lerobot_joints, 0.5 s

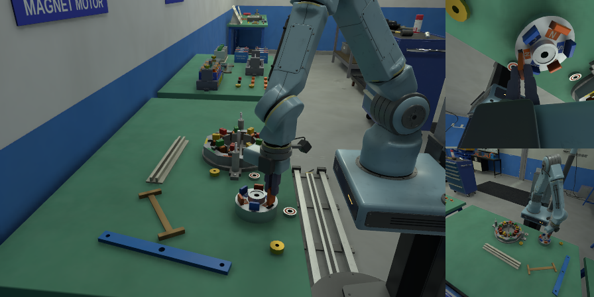R joints -16 32 26 122 -35 37 -3, 401 248 82, 0 0 -100, 80 -60 0, 6. Torso joints 542. Base. Camera 450 920 498, 9 -90 -43, -99 -10 1
{"j1.pos": -16.0, "j2.pos": 31.6, "j3.pos": 25.8, "j4.pos": 121.7, "j5.pos": -34.9, "j6.pos": 37.2, "j7.pos": -2.6, "grip.pos": 9, "t1.pos": 542.5, "forward.pos": 0.0, "left.pos": 0.0, "turn_left.pos": 0.0}

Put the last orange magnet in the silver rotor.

{"j1.pos": -16.8, "j2.pos": 32.6, "j3.pos": 24.8, "j4.pos": 122.0, "j5.pos": -35.2, "j6.pos": 35.3, "j7.pos": -0.8, "grip.pos": 0, "t1.pos": 542.5, "forward.pos": 0.0, "left.pos": 0.0, "turn_left.pos": 0.0}
